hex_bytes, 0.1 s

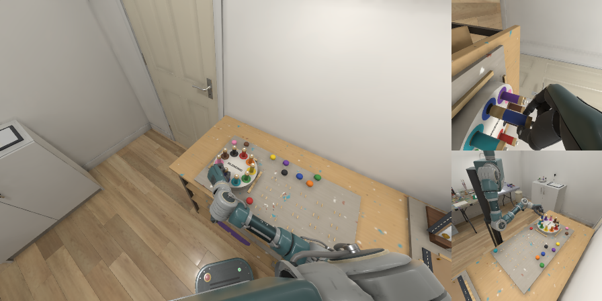R -4 589 354, 48 52 70, -82 -1 57, 8, tips 15 31 124, 15 62 125, 7 45 63, -10 43 56, -22 42 51. Base. Camera 716, 0 78 63, 100 0 0

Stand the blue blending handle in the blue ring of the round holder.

8457FC82D800800800FFF800800800800800800800800800800800800800800800800800800
